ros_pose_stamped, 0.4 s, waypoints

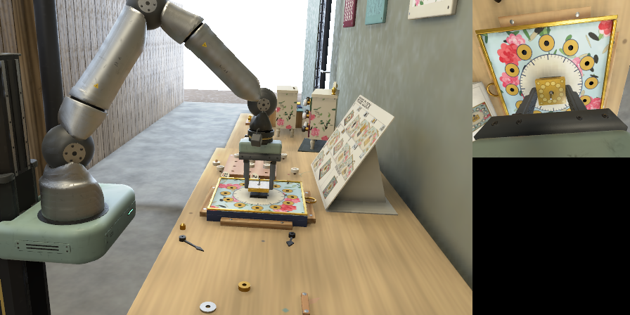R 488 165 63, 0 1 -100, -100 0 0, 55. Base. Camera 519 -937 453, -8 96 -28, 100 9 3
pose: {position: {x: 0.4885, y: 0.1654, z: 0.0629}, orientation: {x: -0.706, y: 0.708, z: 0.001, w: 0.003}}
gripper: {position: 0.0554}
base: {forward: 0.0000, left: 0.0000, turn_left: 0.000}

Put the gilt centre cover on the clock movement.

pose: {position: {x: 0.4888, y: 0.1647, z: 0.0554}, orientation: {x: -0.706, y: 0.708, z: 0.001, w: 0.003}}
gripper: {position: 0.0454}
base: {forward: 0.0000, left: -0.0002, turn_left: 0.000}
